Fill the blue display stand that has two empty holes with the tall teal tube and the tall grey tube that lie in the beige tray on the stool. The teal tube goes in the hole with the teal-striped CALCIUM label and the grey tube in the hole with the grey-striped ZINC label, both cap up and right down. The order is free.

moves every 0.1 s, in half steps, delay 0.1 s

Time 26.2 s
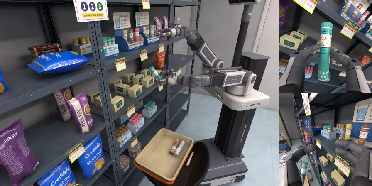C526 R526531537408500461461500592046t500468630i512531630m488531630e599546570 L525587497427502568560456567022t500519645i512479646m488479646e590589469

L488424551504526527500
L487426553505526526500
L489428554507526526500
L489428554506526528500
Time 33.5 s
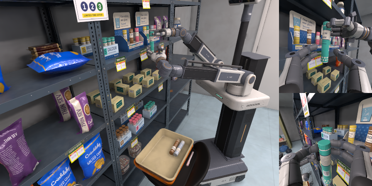C526 R516528534409497460460503591023t500478629i512518630m488518630e589544568 L521554514478468592598495521037t500528646i512473646m488473646e560579468

R462442536483492504500 L522566466493476475500t500495500i500505500m500504500
R454446540484490507500 L521564474491474475500t500495500i500504500m500504500
R454458540487490510500 L520564476491474475500t500495500i500504500m500504500
R457472537493494512500 L520564476491474475500t500495500i500504500m500504500
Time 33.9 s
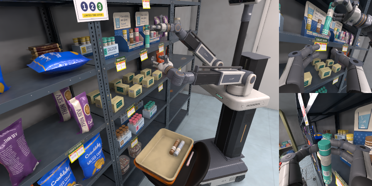C526 R507518541412489454453511588023t500478629i512518630m488518630e578539577 L525569507456479588589479540026t500522646i512479646m488478646e576586466

R464484531496496509500 L519564475493474475500t500495500i500504500m500504500
R468490526497496507500 L520562478493474475500t500495500i500504500m500504500
R471492525499496508500 L520562478491476475500t500495500i500504500m500504500
R471494523501498507500 L520562476491476473500t500495500i500504500m500504500
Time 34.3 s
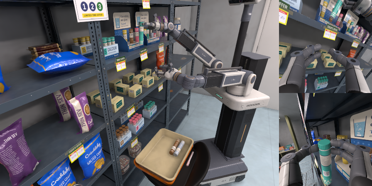C526 R498514547414482451449511586023t500478629i512518630m488518630e570540582 L529584501438494578575467557016t500516645i512483646m488482646e590591467

R472494521502500505500 L519564475491474473500t500496500i500504500m500504500
R473494519 L519564475491474475500i500504500m500504500
R473496519504500501500 L518562477493474475500i500504500m500504500
R474496517504502500500 L518562477493474475500m500504500
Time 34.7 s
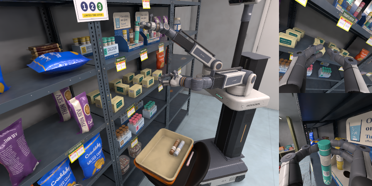C526 R491514552415480451448507585023t500478629i512518630m488518630e563539586 L533601494424514563552457573007t500511645i512488646m488487646e600595470

R474496517504502500500 L518562477491474473500t500496498i500502499m500502499
R474496516505504498500 L519562475491474473500t500499500i500501500m500502500
R474496516507504494500 L518562477491474475500t500496498i500502499m500502499
R477496514505504493500 L518564477491474475500t500494497i500505498m500505498
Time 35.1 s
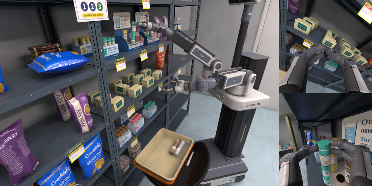C526 R485514555414483452450505587023t500478629i512518630m488518630e558537588 L536614489418531548531454583002t500509645i512490646m488489646e607598475

R478496513506506491500 L518562477493474474500t500491496i500507497m500506497
R478496511506506491500 L518562477493474474500t500494497i500505498m500505498
R482496508506506491500 L516562476491474473500t500497499m500502499
R484498509506506491500 L515564478491474475500t500508504i500496503m500497503
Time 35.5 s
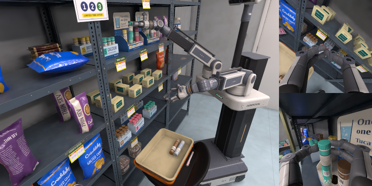C526 R480514557412491454454504589023t500478629i512518630m488518630e554532588 L539629483418549530506455589000t500503642i512494644m488494644e610601480

R484498507506506491500 L516564476491474475500
R486498507505508493500 L513560477493476475500i500497502m500497502
R487498506505508493500 L513554479494478476500
R491498505505504493500 L513544484495482481500
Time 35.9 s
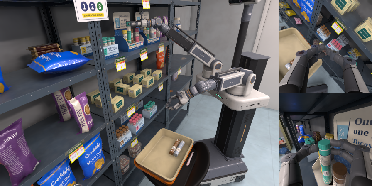C526 R475515559409499459459503591023t500478629i512518630m488518630e552529587 L542645477426566510479462590003t500511646i512491647m488491647e610605484

L511532489495486485500
L507520494497490490500
hold
hold
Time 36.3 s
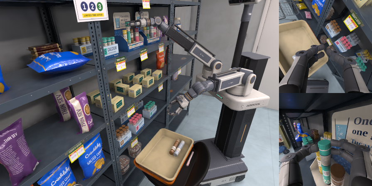C526 R475515559409501460460503591023t500478629i512518630m488518630e551528587 L543650475430572503469466589003t500511646i512491647m488490647e608606485

R502496501
hold
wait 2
R499498502
R497500503
